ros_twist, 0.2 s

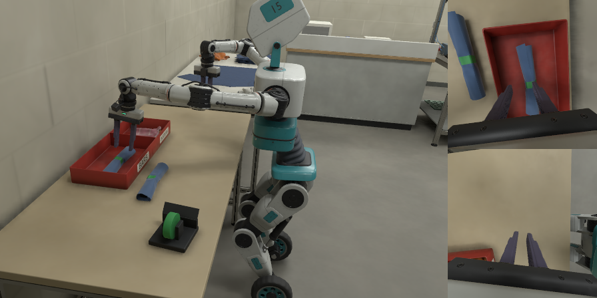R 413 -219 177, 0 0 -100, -97 25 0, 22. L 644 329 109, 14 1 -99, 99 0 14, 52. Base. Camera 41 1673 770, 13 -90 -42, -99 -16 5

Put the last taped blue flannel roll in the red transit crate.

right_twist: {linear: {x: 0.000, y: 0.000, z: 0.000}, angular: {x: 0.00, y: 0.00, z: 0.00}}
right_gripper: {position: 0.022}
left_twist: {linear: {x: -0.126, y: 0.089, z: 0.022}, angular: {x: 0.00, y: 0.11, z: 0.00}}
left_gripper: {position: 0.052}
cmd_vel: {linear: {x: 0.000, y: 0.000}, angular: {z: 0.00}}
